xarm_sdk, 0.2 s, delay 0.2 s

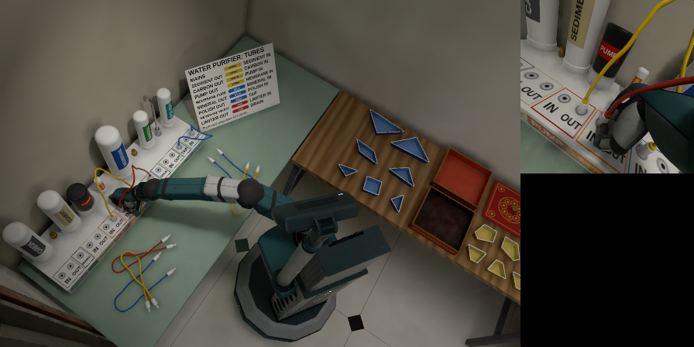R 427 662 58, -14 27 -95, 77 63 7, 12, tips 17 28 106, 18 67 107, 6 44 71. Base. Camera -260 534 1580, 38 -26 -89, -37 -92 11
arm.set_servo_cartesian([426.6, 662.1, 58.0, 176.0, -16.9, 130.4])
arm.set_gripper_position(110)
arm.move_thumb(17.5, 27.8, 106.2)
arm.move_index(17.6, 66.8, 107.4)
arm.move_middle(6.4, 43.5, 71.2)
base.move(0.0, 0.0, 0.0)

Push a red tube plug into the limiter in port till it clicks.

arm.set_servo_cartesian([425.8, 663.8, 60.1, 176.4, -23.5, 123.7])
arm.move_thumb(17.4, 27.9, 106.1)
arm.move_index(17.8, 66.8, 107.3)
arm.move_middle(6.4, 43.6, 73.8)
base.move(0.1, 0.0, 0.0)
